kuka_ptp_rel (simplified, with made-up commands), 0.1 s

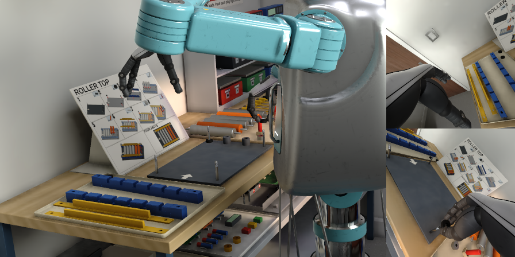R joints -49 28 58 125 71 -63 -23, 209 -506 108, 0 0 -100, 100 0 0, 17, tips 15 29 125, 22 61 126, 4 61 126. L joints 110 33 -85 128 71 -95 93, 412 89 336, 0 0 -100, -100 0 0, 96, tips 15 12 123, 21 -106 124, 4 -106 125. Torso joints 362. Base. Camera 69 1482 623, 18 -95 -26, -98 -16 -8

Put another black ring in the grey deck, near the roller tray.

R: PTP_REL {A1 0.41, A2 -0.11, A3 -1.05, A4 -0.70, A5 -0.60, A6 0.67, A7 -0.43}
R: GRIP(2.4)
